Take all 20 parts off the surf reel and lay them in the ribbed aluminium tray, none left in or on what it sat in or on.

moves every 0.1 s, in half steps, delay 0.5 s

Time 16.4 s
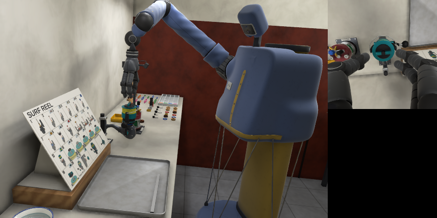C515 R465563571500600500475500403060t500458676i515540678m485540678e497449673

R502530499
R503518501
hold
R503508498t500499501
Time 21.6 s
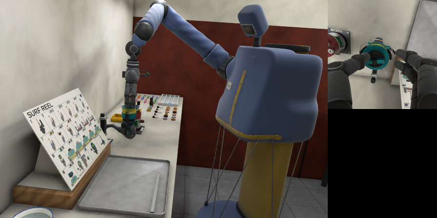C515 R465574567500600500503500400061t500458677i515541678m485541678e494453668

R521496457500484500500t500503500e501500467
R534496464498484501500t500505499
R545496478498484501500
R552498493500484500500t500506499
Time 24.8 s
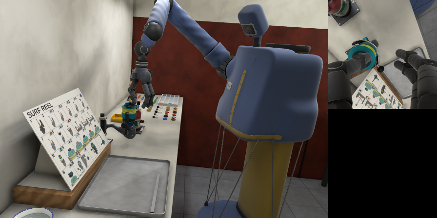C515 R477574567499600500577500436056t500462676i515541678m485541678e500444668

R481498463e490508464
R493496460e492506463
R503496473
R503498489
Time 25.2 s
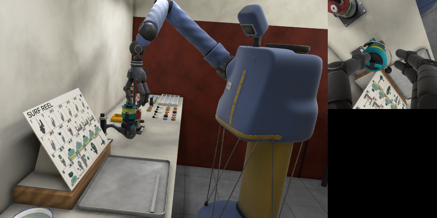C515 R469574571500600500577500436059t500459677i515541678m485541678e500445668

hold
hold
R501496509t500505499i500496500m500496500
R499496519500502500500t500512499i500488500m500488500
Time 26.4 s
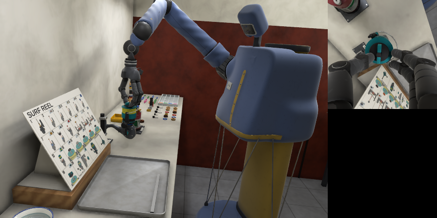C515 R464574570500600500575500434032t500472676i515527678m485527678e499446668

Rt500499501i500496501m500496501
hold
Ri500497501m500497501
Ri500495500m500495500
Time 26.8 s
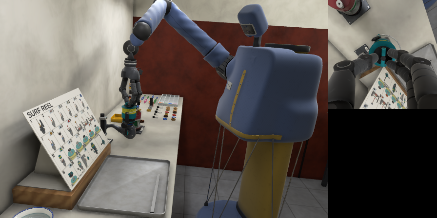C515 R463574571500600500575500434020t500479676i515521678m485521677e498446669

Ri500495500m500495500
Ri500499500m500498500
Rt500507498i500495498m500495498
Rt500514495i500491496m500491496
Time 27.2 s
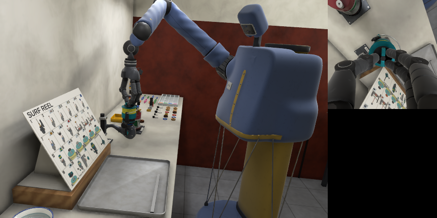C515 R463574571500600500575500434015t500480677i515516678m485516678e499446669

Rt500518493i500487494m500487494
Rt500514494
Rt500514494i500486495m500486495
hold
Rm500486494
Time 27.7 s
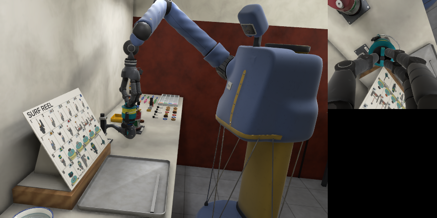C515 R463574571500600500575500434008t500483676i515514678m485513678e498446669

hold
hold
hold
R503498498
R503496498
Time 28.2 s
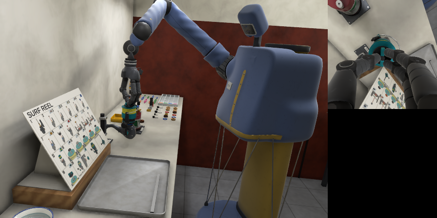C515 R463574571500600500575500434006t500484675i515513678m485513678e498446669

R503494498
R503492498
R503490498
R503490498
R503488498e505496497
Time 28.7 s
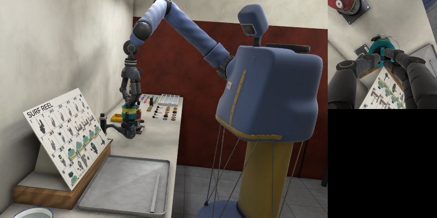C515 R463574571500600500575500434006t500484676i515512678m485513678e499446669

R502486499e505494497
R503484498
R503484498
R502482499
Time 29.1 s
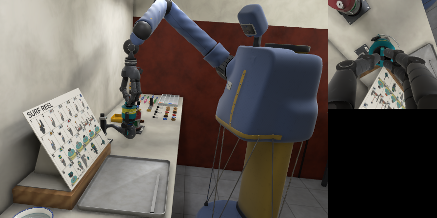C515 R464573571500600500575500434006t500484676i515512678m485512678e499445669

R502478499
R503472498
R503464498
R502458499
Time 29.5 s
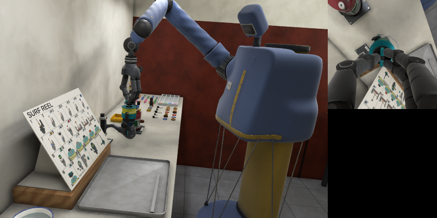C515 R464570571500600500575500434006t500484676i515512678m485512678e501444669

R502462499e513484499
R503472498e512488497
R503484498
hold
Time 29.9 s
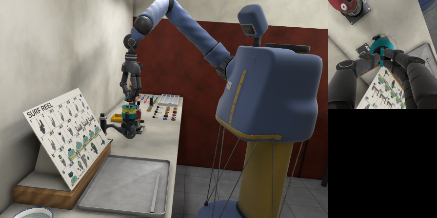C515 R464565571500600500575500434006t500484676i515512678m485512678e502441670

hold
R502498499
hold
R503490498e495498499
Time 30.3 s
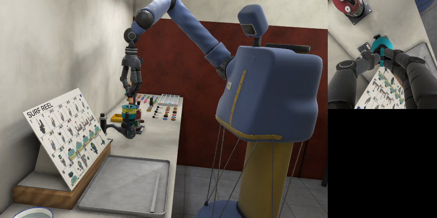C515 R464559571500600500575500434006t500484676i515512678m485512678e505438670

R503480498e495486499
R503466498e495472499
R503456498e497462499
R503446498e500458500
R502444499e500458500
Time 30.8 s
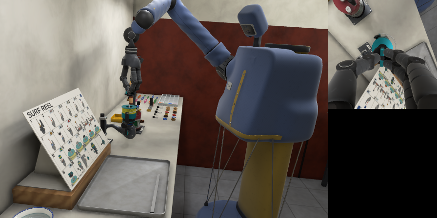C515 R464559571500600500575500434006t500484676i515512678m485512678e505438670

R502450499e497460499
R502454499e496460498
R503456498e496462498
R503458498e495462499
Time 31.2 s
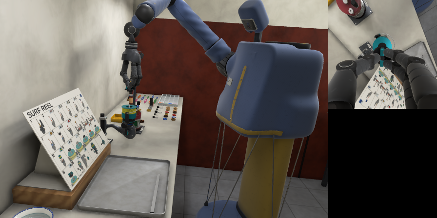C515 R464550571500600500575500434006t500484676i515512678m485512678e506430670

R503454498e495460499
R502454499e495460499
R503452498e497458499
R503454498e497460499
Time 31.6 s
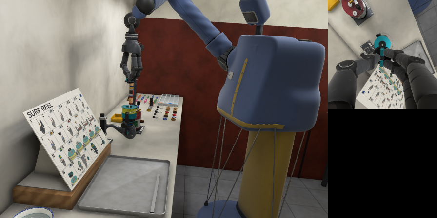C515 R463540571500600500575500434006t500484676i515512678m485512678e506421670

R503452498e497460499
R503456498e495462499
R503456498e495462499
R503460498e495462499
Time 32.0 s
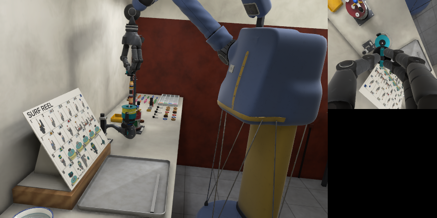C515 R463531571500600500575500434006t500484676i515512678m485512678e506411670

R502470499e492470498
R500496496
hold
hold
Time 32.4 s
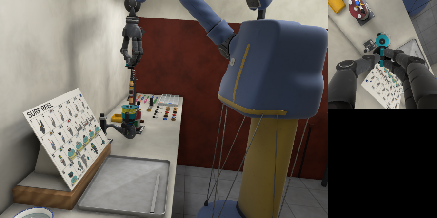C515 R464522571500600500575500434006t500484676i515512678m485512678e506402670

hold
hold
hold
Re485516506
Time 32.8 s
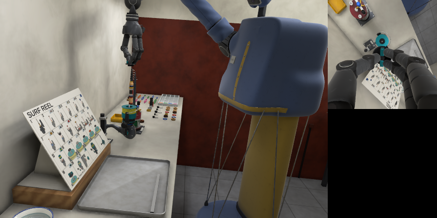C515 R464521571500600500575500434006t500484676i515512678m485512678e506401670

Re478524510
Re478528510
hold
hold
hold
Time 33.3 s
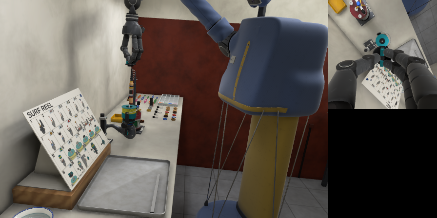C515 R463521571500600500575500434006t500484676i515512678m485512678e505402670

hold
R503498498
R502508499e496514500
R502524499e496530500
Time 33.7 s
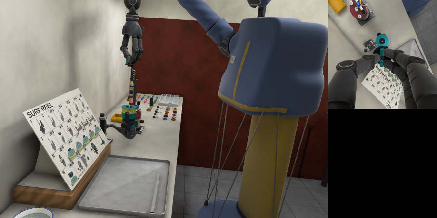C515 R463522571500600500575500434006t500484676i515512678m485512678e502405672

R502540499e496544500
R503548498e493552500
R503546498e493550500
R503540498e496546500
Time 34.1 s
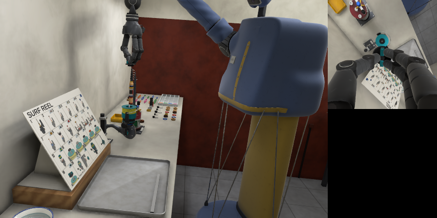C515 R464522571500600500575500434006t500484676i515512678m485512678e502406672

R503536498e498544501
R504526500e503540501
R503510498e503524501
hold
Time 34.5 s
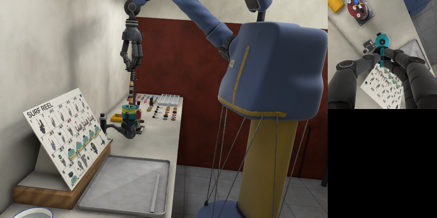C515 R463531571500600500575500434006t500484676i515512678m485512678e502415672

hold
hold
hold
hold
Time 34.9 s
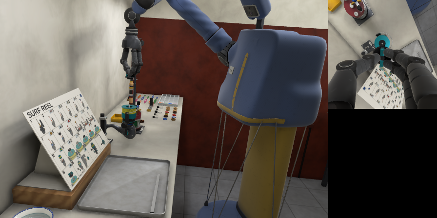C515 R464538571500600500575500434006t500484676i515512678m485512678e502422672

B500503499
B501509497
B501516494
B502523492
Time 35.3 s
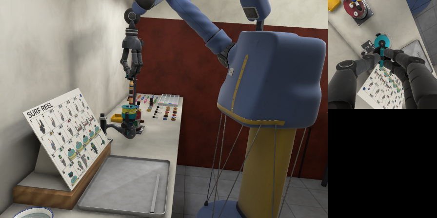C515 R464538571500600500575500434006t500484676i515512678m485512678e502422672

R504498495 B503529490
B503535488
B504541486
B504546484
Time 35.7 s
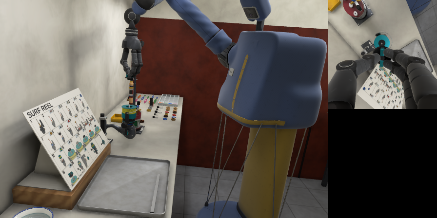C515 R464538569500600500574500433006t500484676i515512678m485512678e504422669

B505552482
B505557480
B506562479
B506564478
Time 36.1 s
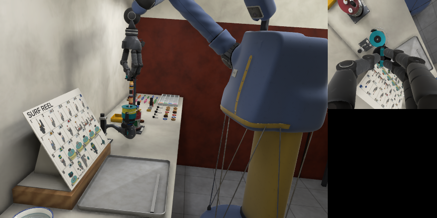C515 R465538561500600500572500431006t500484676i515512678m485512678e508422660

B507567477
B507571475
B507573474
B507574474
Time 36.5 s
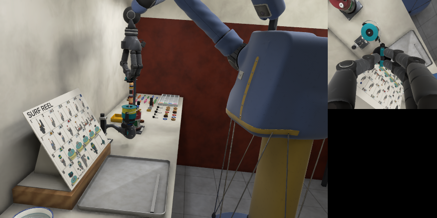C515 R466538548500600500568500427006t500484676i515512678m485512678e514422644

B508576474
B508576474
B508576474
B507575474
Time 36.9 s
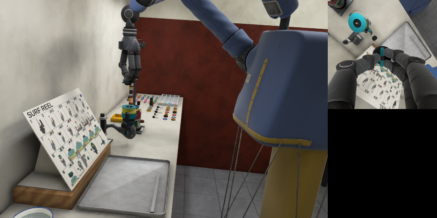C515 R466538531500600500563500422006t500484676i515512678m485512678e521422624

B507574474
B507570476
B507568477
B506565478
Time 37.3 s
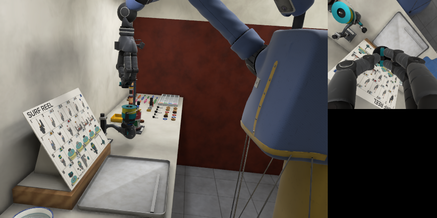C515 R465538513500600500557500417006t500484676i515512678m485512678e527422601

B506561478
B506557480
B505553482
B504548484
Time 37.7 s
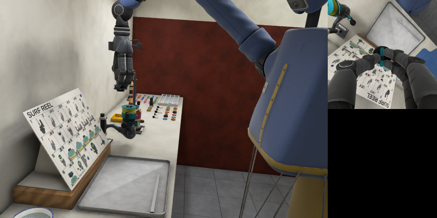C515 R462538496500600500550500414006t500484676i515512678m485512678e531422580

B504542485
B504536487
B503529490
B502523492
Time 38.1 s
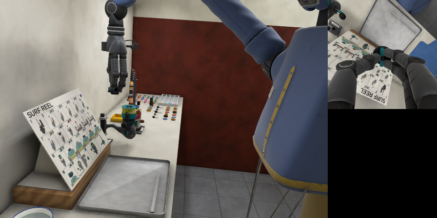C515 R460538483500600500545500411006t500484676i515512678m485512678e533422562

B501517494
B501510496
hold
hold
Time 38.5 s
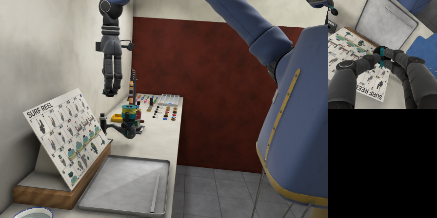C515 R457538474500600500542500409006t500484676i515512678m485512678e534422551

hold
hold
hold
R502510503
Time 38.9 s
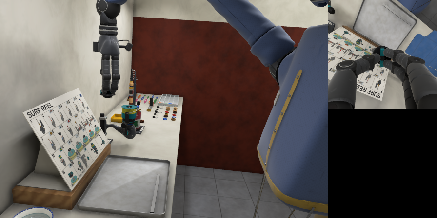C515 R457538472500600500541500409006t500484676i515512678m485512678e534422548

R500526516
R499552533500502500500
R497576546500504500500e483544538
R495598559500504500500e480554544
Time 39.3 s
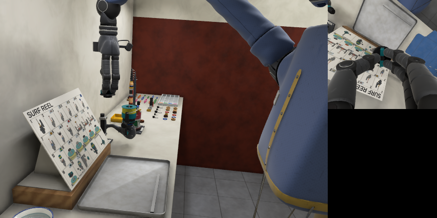C515 R457538472500600500541500409006t500484676i515512678m485512678e534422547

R494608566500504500500e480562549
R496614569501504502500e479568552
R496614569501506502500e480570549
R495612570e481570546
